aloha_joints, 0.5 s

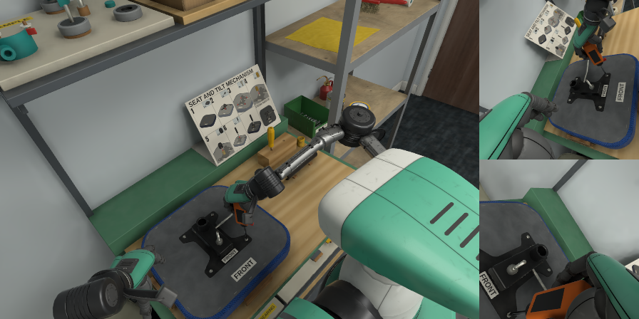R joints 107 29 -91 118 63 -84 68, 442 11 257, 5 -14 -99, 94 34 0, 36, tips 14 17 124, 21 67 125, 4 69 125, -12 70 121, -28 86 110. L joints 95 96 -50 116 121 -89 -16, 343 338 418, 1 0 -100, -70 71 -1, 96, tips 15 12 123, 21 -106 124, 4 -106 125, -13 -107 122, -28 -104 102. Torso joints 272. Base. Camera -8 368 1027, 55 -46 -69, -69 -72 -8
[1.665, 1.675, -0.878, 2.019, 2.115, -1.555, -0.278, 1.00, 0.015, 0.012, 0.123, 0.021, -0.106, 0.124, 0.004, -0.106, 0.125, -0.013, -0.107, 0.122, -0.028, -0.104, 0.102, 1.859, 0.507, -1.583, 2.058, 1.103, -1.462, 1.186, 0.37, 0.014, 0.017, 0.124, 0.021, 0.067, 0.125, 0.004, 0.069, 0.125, -0.012, 0.070, 0.121, -0.028, 0.086, 0.110, 0.272, 0.000, 0.000, 0.000]

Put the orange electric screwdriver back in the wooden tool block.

[1.666, 1.677, -0.877, 2.020, 2.117, -1.555, -0.278, 1.00, 0.015, 0.012, 0.123, 0.021, -0.106, 0.124, 0.004, -0.106, 0.125, -0.013, -0.107, 0.122, -0.028, -0.104, 0.102, 1.847, 0.598, -1.557, 2.088, 1.171, -1.301, 0.899, 0.20, 0.026, 0.066, 0.103, 0.020, 0.042, 0.116, 0.004, 0.054, 0.120, -0.012, 0.061, 0.119, -0.028, 0.088, 0.109, 0.272, 0.000, 0.000, 0.000]
